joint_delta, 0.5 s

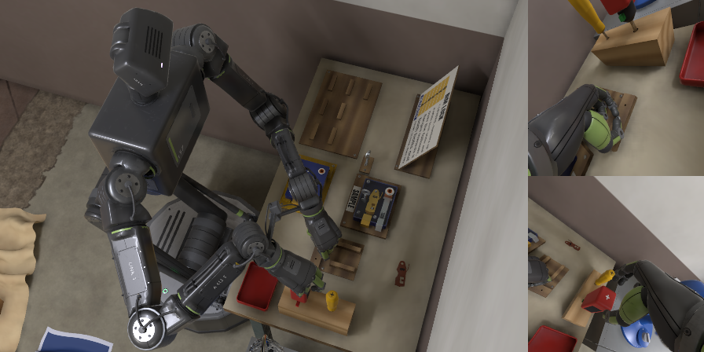R joints 58 56 -47 122 52 -92 53, 475 -243 247, -1 0 -100, 100 -3 -1, 59, tips 15 10 124, 23 84 125, 6 84 125, -10 40 66, -22 39 60. L joints 32 6 -52 88 20 -68 14, 472 -67 15, 0 2 -100, -77 64 1, 0, tips 17 -35 107, 20 -54 108, 7 -44 66, -10 -40 59, -21 -40 54. Torso joints 444. Base. Camera 669 -725 1755, -22 42 -88, 94 33 -7

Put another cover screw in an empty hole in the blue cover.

R500500500500500499501501t500500500i500500500m500500500r500501500l500500500 L498537521596535427506501t501492496i500507496m500499496r499498498l500499498 B500500500
